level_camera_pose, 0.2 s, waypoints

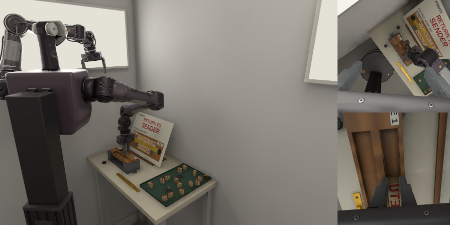R -290 648 1322, 0 100 0, 75 0 66, 19. L -457 126 1364, 10 99 12, 99 -10 3, 110. Base. Camera 738, 0 28 96, 100 1 0
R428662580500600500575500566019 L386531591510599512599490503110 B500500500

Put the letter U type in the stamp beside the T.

R428662580500600500575500566034
